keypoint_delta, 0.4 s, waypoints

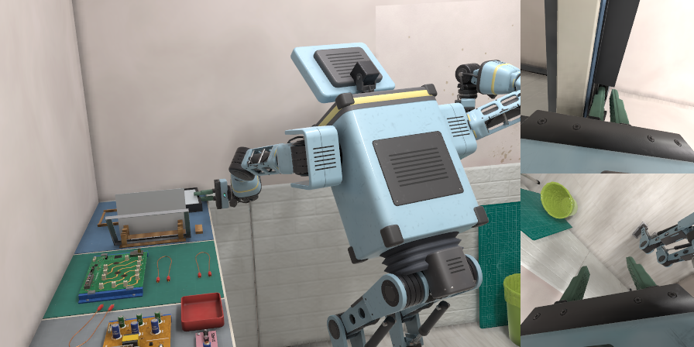R 740 384 2029, 0 100 0, -33 0 -94, 67. L -284 602 2114, -98 0 -19, 0 -100 0, 11. Base. Camera 1411, -1 24 97, 100 6 0

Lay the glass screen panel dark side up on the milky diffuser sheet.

R500500500 L511500502500495500500505500 B500500500
